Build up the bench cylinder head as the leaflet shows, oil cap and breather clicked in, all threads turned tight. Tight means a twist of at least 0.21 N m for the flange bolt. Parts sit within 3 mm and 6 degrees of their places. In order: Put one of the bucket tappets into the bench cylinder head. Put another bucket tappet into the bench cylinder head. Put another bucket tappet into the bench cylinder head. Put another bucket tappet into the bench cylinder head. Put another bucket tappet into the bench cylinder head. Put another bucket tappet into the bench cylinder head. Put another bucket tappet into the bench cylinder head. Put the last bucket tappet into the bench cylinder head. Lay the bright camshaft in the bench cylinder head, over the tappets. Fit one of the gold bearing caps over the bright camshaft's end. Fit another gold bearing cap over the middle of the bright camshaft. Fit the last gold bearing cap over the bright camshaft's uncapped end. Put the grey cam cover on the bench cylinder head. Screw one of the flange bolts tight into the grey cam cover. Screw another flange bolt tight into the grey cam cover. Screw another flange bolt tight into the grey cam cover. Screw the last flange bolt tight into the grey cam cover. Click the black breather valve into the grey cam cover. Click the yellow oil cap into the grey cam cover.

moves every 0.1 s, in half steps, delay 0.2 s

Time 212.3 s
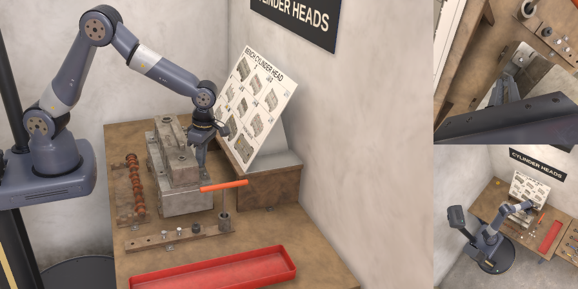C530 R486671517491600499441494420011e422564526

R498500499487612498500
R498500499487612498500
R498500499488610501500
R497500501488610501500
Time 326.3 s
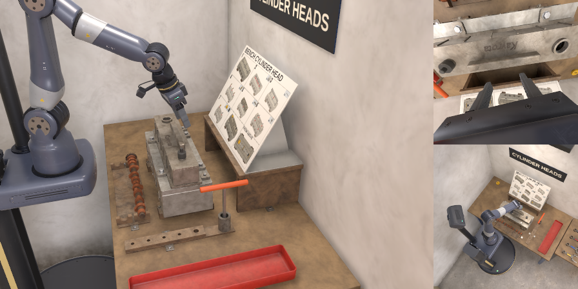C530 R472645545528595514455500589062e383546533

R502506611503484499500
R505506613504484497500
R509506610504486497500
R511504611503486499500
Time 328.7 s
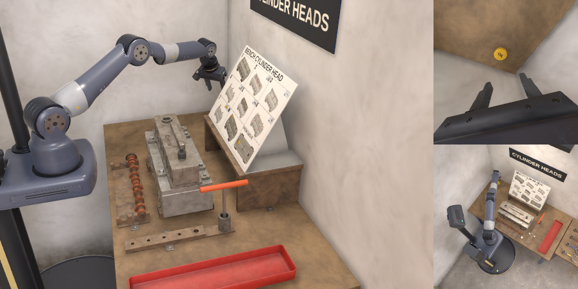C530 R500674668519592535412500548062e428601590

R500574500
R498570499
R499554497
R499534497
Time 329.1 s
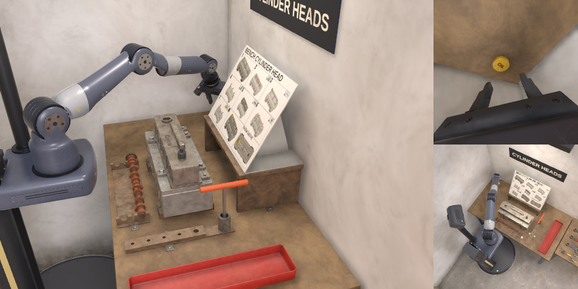C530 R500690668519592535412499548062e430610593

R499514497
hold
hold
hold
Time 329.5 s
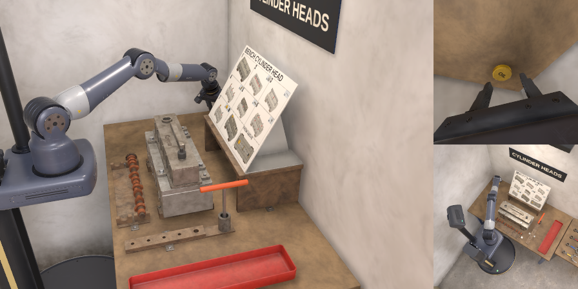C530 R500695668519592536412499548062e430612593

hold
hold
hold
R497496496
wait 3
R502506496
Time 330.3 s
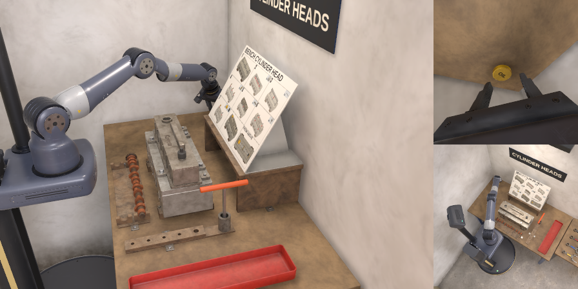C530 R500695668519591536412499548062e430612593

R507516495
R507526495
R505530496
R501526498
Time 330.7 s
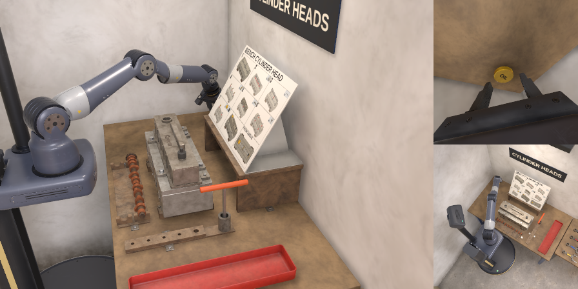C530 R501699668519592536412499548062e431615593

R499520497
R499508497
hold
hold
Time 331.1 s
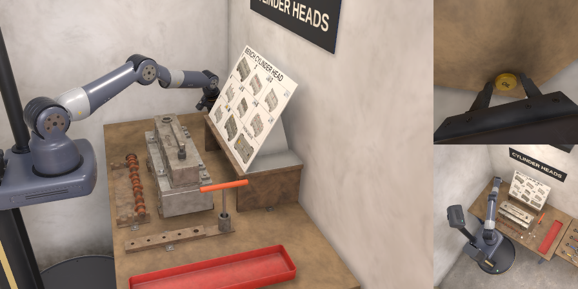C530 R501703668519592536412499548062e432618593

hold
R498498499501500498472
hold
hold
hold
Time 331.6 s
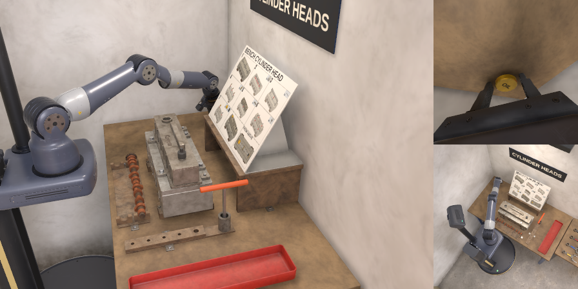C530 R501704668520591536412500548046e432618593

hold
hold
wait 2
R499484497
R499466497
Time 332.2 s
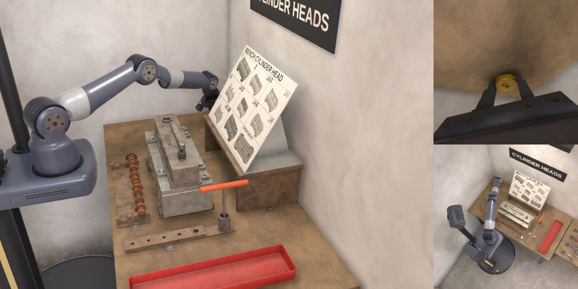C530 R501704668520591536412500548044e432618593

R499440497
R498418495
R495400488
R489392481
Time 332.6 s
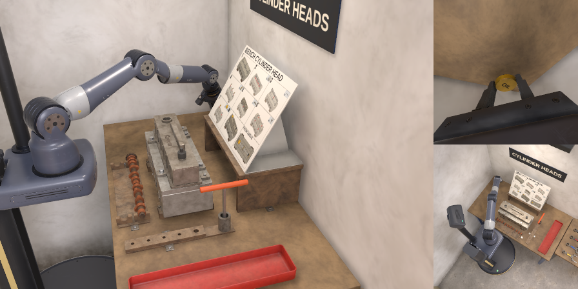C530 R501692668520591536412500548044e430610592

R483396467
R476404450
R469420433
R463434418
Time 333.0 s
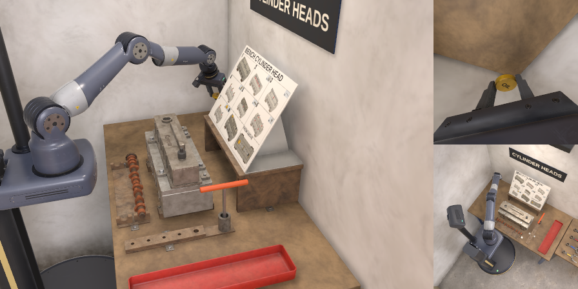C530 R498670661520591536412500548044e426591586

R459452409
R455464403
R455474403
R454476400
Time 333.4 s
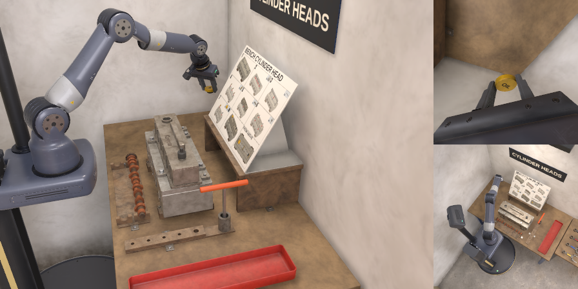C530 R489659642520591536412500548044e417571573

R453478399
R453478399
R454478400
R454478400
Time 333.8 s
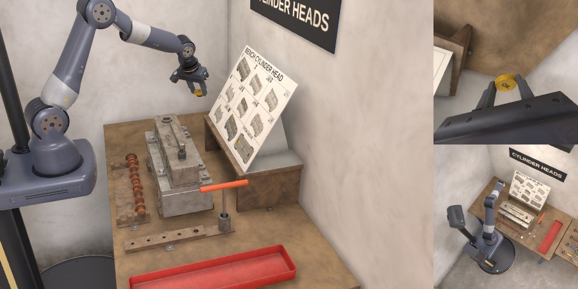C530 R479654621520591536412500548044e406558559

R456478401
R456478401
R455478399
R453478399
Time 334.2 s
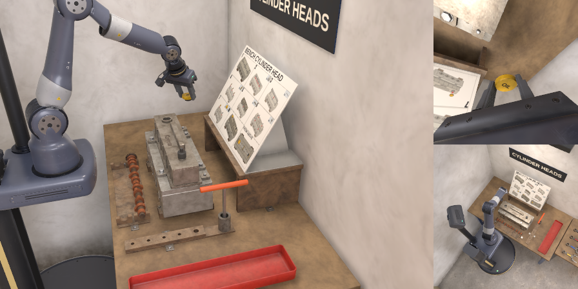C530 R469650600520591536412500548044e394550547

R454478400
R457482404
R464496416
R472510436
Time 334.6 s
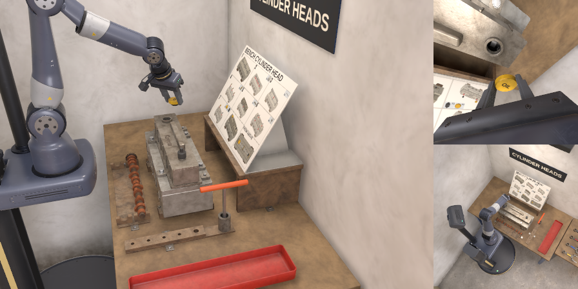C530 R459645579520591536412500548044e379545536

R485520463
R496524487
R501518498
hold
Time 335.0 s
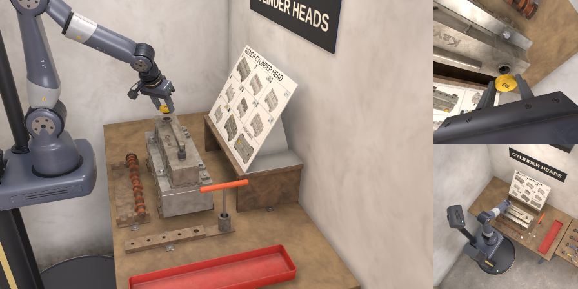C530 R454649570520591536412500548044e377545535

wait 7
R500500500
hold
R500500500
R500500500
hold
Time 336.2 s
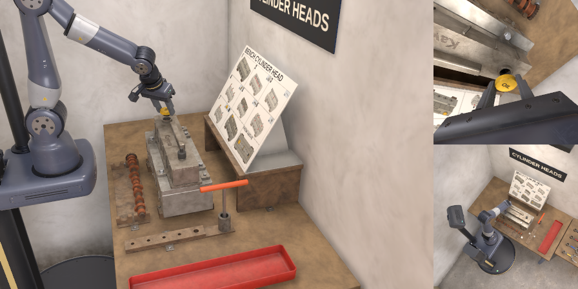C530 R455650570520591536412500548044e377545535

R500502500
R498510499498498499500
R496520498
R498522499
R500522500
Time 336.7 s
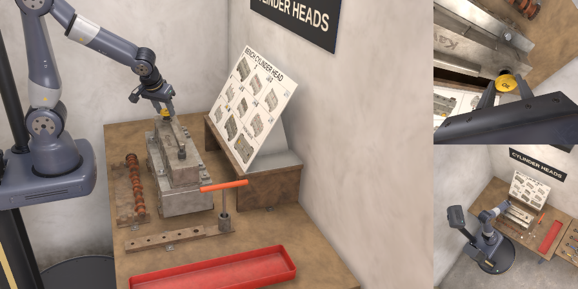C530 R455652570520592535412501547044e379545535

R500524500
R498526499
R501530498
R501538498
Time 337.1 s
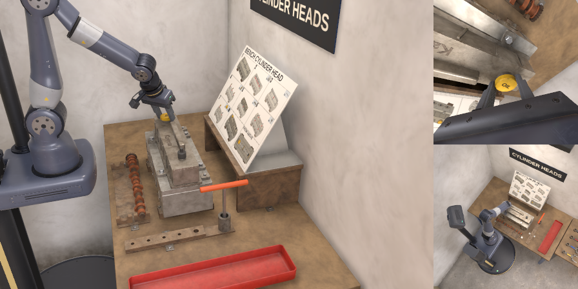C530 R454656570520591536412500547044e382546536

hold
R501538498495502502500
hold
hold
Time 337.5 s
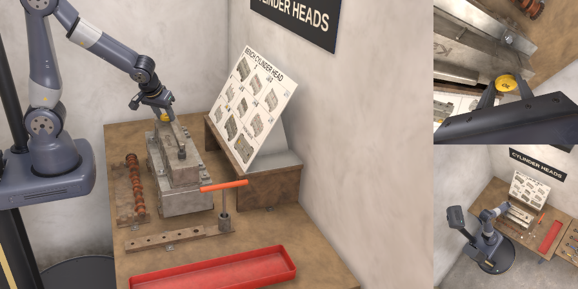C530 R454656570521590538412501548044e382546536

R500528500496500503500
R500518500
R500506500497500501500
R498498499500498500500
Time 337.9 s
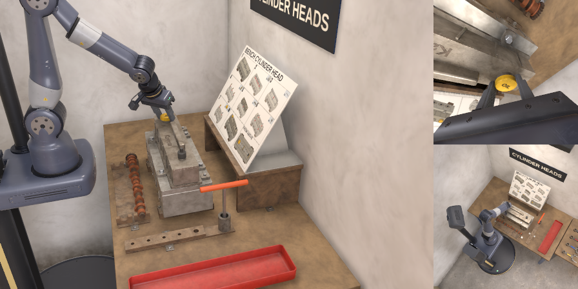C530 R454656570521590537412501548044e381546536

R498496499
hold
hold
R501496498500500500511
hold
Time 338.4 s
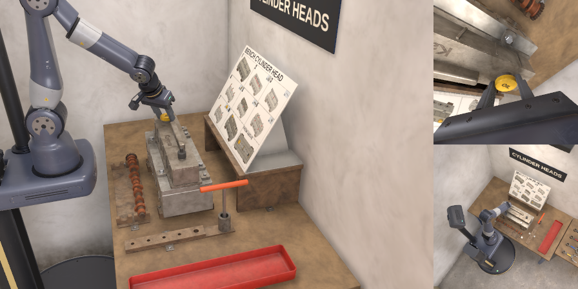C530 R454656570521590538412501547044e381546536

hold
hold
R498498499
R498500499
hold
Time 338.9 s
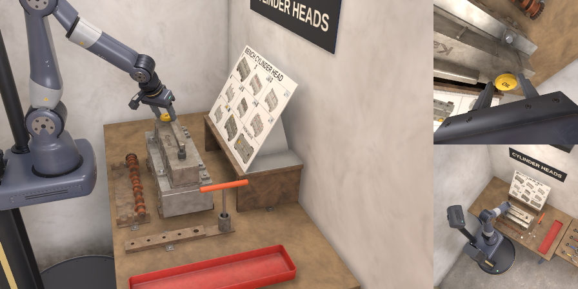C530 R454655570521590538412501547055e381546535

hold
R498484499500500500515
R498464499
R491438495
R481416493
R467408490
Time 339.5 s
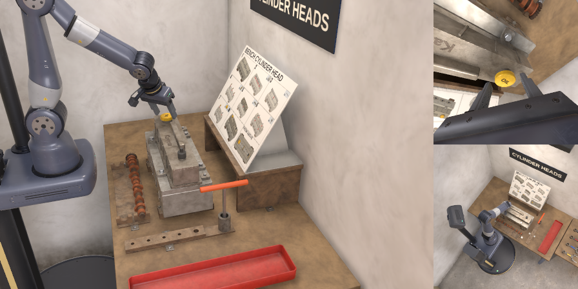C530 R454650570521590537412501547070e374545534

R458416485
R465438489
R477460493
R488482496
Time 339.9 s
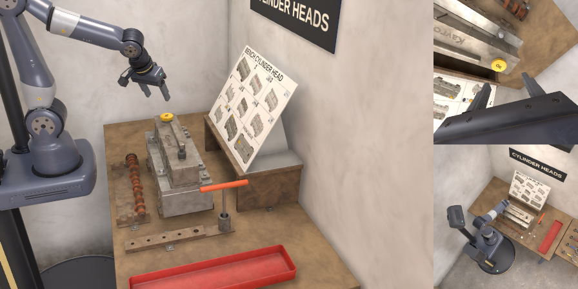C530 R447631568522590537412501547070e357545531

hold
hold
hold
hold
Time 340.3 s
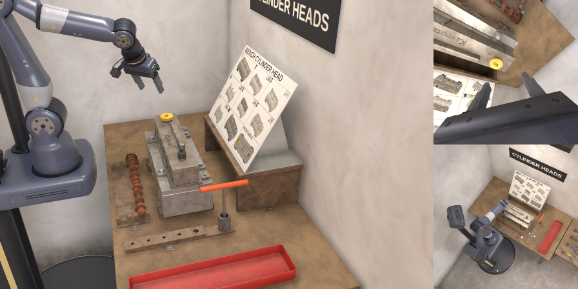C530 R445628568521590538412501547070e355545530

hold
hold
hold
hold
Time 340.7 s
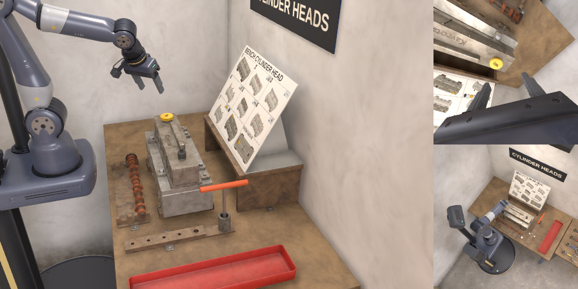C530 R445628568521590538412501547070e355545530

hold
hold
hold
hold
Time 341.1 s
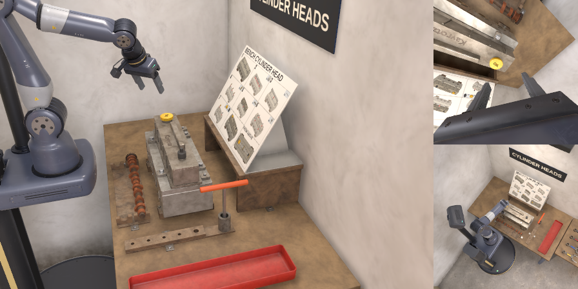C530 R445628568521590538412501547070e355545530

done
